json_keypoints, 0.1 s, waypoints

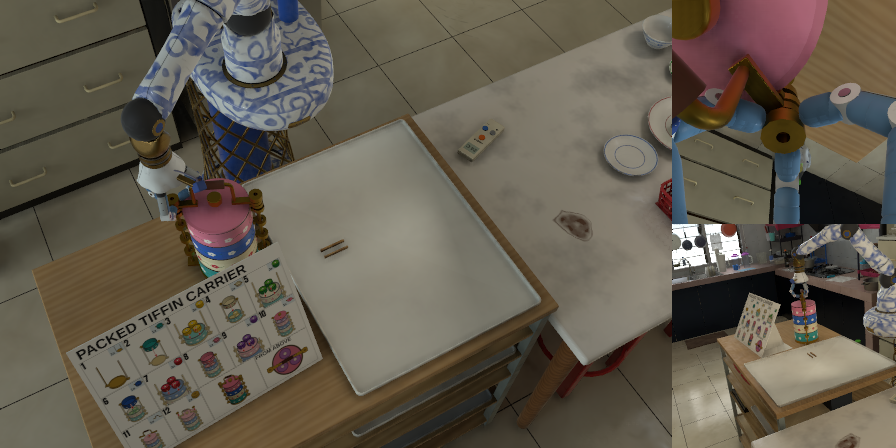R 421 -333 235, 0 0 -100, 6 -100 0, 27, tips 0 -22 130, 21 7 131, -16 12 130. Base. Camera 1308 -419 1419, -49 25 -84, 46 89 -1
{"arm": {"points": [420.3, -333.2, 354.9, 419.5, -309.3, 235.0, 422.2, -356.2, 234.9], "thumb": [0.0, -21.9, 130.1], "index": [21.2, 7.2, 130.5], "middle": [-16.1, 12.2, 130.1]}, "base": [0.0, 0.0, 0.000]}

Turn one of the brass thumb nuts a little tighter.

{"arm": {"points": [420.4, -333.0, 357.8, 408.5, -312.6, 237.9, 432.7, -352.4, 237.7], "thumb": [0.0, -21.5, 129.9], "index": [20.7, 6.9, 130.5], "middle": [-15.8, 11.9, 129.8]}, "base": [0.0, -0.2, 0.000]}
